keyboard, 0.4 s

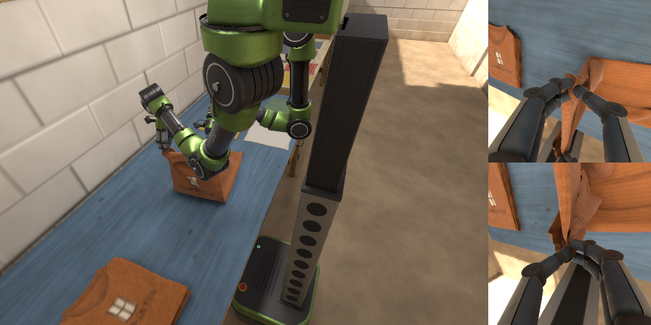R -145 651 782, -9 94 -34, 23 35 91, 0, tips 0 -3 145, 12 10 146, -12 10 146. L -346 650 831, -8 94 -33, 23 34 91, 0, tips 0 13 145, 12 -2 147, -12 -1 146. Base. Camera 1725, -1 67 75, 100 2 0

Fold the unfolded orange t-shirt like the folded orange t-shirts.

R> d8 r15 w29 k3 j1 L> d8 r15 w29 k3 j1
